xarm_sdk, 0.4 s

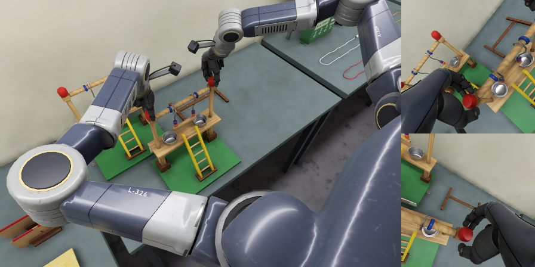R 583 -101 366, -24 4 -97, 95 -19 -24, 33, tips 14 23 124, 24 71 125, 6 72 125, -10 41 62, -21 39 57. L 577 150 366, -23 6 -97, -93 27 24, 28, tips 19 -27 124, 25 -69 125, 4 -71 126, -10 -43 56, -22 -42 51. Base. Camera 75 316 951, 48 -34 -81, -59 -81 -1
right.set_servo_cartesian([583.4, -100.8, 365.7, -165.9, 0.2, 79.0])
right.set_gripper_position(294)
right.move_thumb(14.2, 23.1, 123.7)
right.move_index(23.7, 71.1, 125.1)
right.move_middle(6.3, 71.5, 124.9)
right.move_ring(-9.8, 40.5, 61.6)
right.move_little(-21.4, 39.3, 56.7)
left.set_servo_cartesian([576.8, 149.7, 365.8, 166.4, -0.2, -106.0])
left.set_gripper_position(249)
left.move_thumb(19.0, -26.5, 124.0)
left.move_index(24.7, -68.8, 124.9)
left.move_middle(4.5, -70.6, 125.6)
left.move_ring(-10.1, -42.6, 55.8)
left.move_little(-21.9, -41.7, 51.1)
base.move(0.0, 0.0, 0.0)

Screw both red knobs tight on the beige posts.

right.set_servo_cartesian([582.0, -100.6, 365.7, -166.1, -0.1, 123.3])
right.set_gripper_position(244)
right.move_thumb(15.3, 27.1, 123.7)
right.move_index(23.7, 66.0, 125.1)
right.move_middle(6.1, 66.3, 124.9)
right.move_ring(-9.8, 40.4, 66.1)
right.move_little(-21.5, 39.3, 59.3)
left.set_servo_cartesian([576.6, 149.6, 365.6, 166.3, -0.2, -106.1])
left.set_gripper_position(208)
left.move_thumb(15.0, -29.5, 125.0)
left.move_index(23.7, -64.8, 125.9)
left.move_middle(6.5, -65.4, 125.6)
left.move_ring(-10.1, -40.6, 65.8)
left.move_little(-20.9, -38.7, 60.0)
base.move(0.1, -0.2, 0.0)
